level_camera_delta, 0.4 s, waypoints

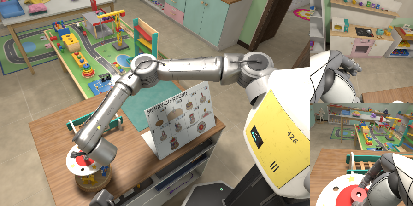R -273 791 435, -42 90 -5, -16 -2 99, 13, tips 15 30 134, 17 70 136, 7 48 67, -11 47 60. L -137 450 105, -24 67 70, 78 -30 56, 104, tips 9 10 133, 25 -112 135, 7 -113 135, -11 -113 131. Base. Camera 1009, 2 73 68, 100 -3 0

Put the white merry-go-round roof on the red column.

R500519501500500500487t501510497i501490497m500500500r500499500 L500500500500500500500 B500500500
